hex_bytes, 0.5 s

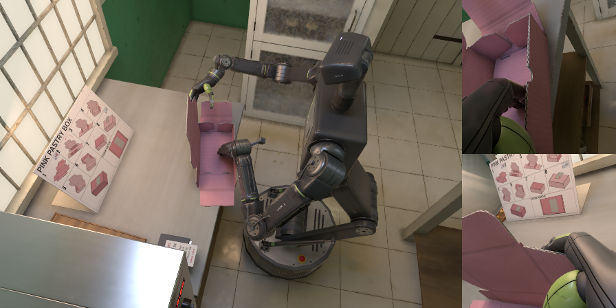R -77 1110 998, 8 42 -90, -99 15 -2, 70, tips 15 5 124, 21 90 126, 4 90 125, -13 90 122, -28 92 108. L 63 1261 824, 6 99 -11, 44 -13 -89, 96, tips 15 12 123, 21 -104 125, 4 -106 125, -13 -107 122, -28 -104 103. Base. Camera 2075, 4 83 56, 100 -4 0

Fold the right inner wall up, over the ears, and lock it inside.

74D57385D6947EE50044E80080080080080080080080080080080080080B7F47FD800800800800800800000800800800800800800800800800800800800800800800800800800
